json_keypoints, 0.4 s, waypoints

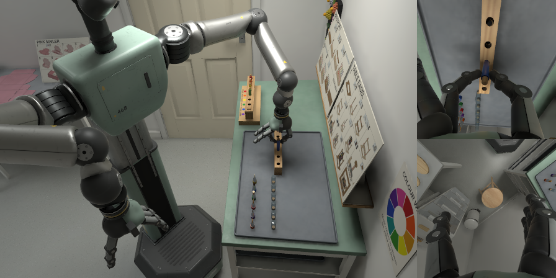R 488 -273 424, 0 0 -100, 0 100 0, 126, tips 0 -75 145, 23 74 147, 0 74 147, -23 74 147. L 380 466 120, -2 -1 -100, 79 61 -2, 11, tips 0 13 145, 23 -102 129, 0 -15 147, -23 -102 129. Base. Camera 932 -333 1114, -57 43 -70, 69 71 -12
{"right": {"points": [488.4, -273.2, 543.7, 488.2, -346.3, 423.8, 488.2, -200.2, 423.7], "thumb": [0.0, -75.3, 145.1], "index": [23.0, 73.6, 146.7], "middle": [0.0, 73.6, 146.7], "ring": [-23.0, 73.6, 146.7]}, "left": {"points": [382.7, 467.3, 240.3, 391.9, 475.9, 120.0, 367.5, 457.1, 120.7], "thumb": [0.0, 13.1, 145.2], "index": [23.0, -102.3, 129.2], "middle": [0.0, -15.4, 146.5], "ring": [-23.0, -102.2, 129.2]}, "base": [0.0, 0.0, 0.000]}

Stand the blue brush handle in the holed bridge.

{"right": {"points": [488.6, -273.2, 543.7, 488.3, -346.4, 423.8, 488.3, -200.3, 423.6]}, "left": {"points": [382.6, 466.7, 248.0, 387.5, 472.0, 127.8, 371.6, 459.9, 128.3], "thumb": [0.0, 3.2, 140.2], "index": [23.0, -92.5, 137.3], "middle": [0.0, 0.6, 139.5], "ring": [-23.0, -92.5, 137.3]}, "base": [0.1, -0.1, 0.000]}
